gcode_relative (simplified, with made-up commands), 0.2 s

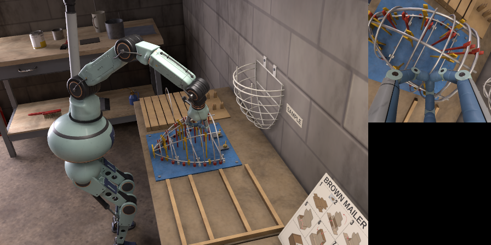R 469 -303 966, 5 38 -93, 100 0 6, 1, tips 0 -10 131, 6 4 132, -6 4 132. Base. Camera 180 -1699 1871, 13 84 -53, 98 -20 -7

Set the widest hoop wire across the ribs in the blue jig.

G91 G1 X0.3 Y0.0 Z-0.6 A0.0 B0.0 C0.0 S0.0
M100 (thumb) 0.0 -3.6 1.5
M100 (index) 4.0 2.6 1.7
M100 (middle) -4.7 2.6 1.9
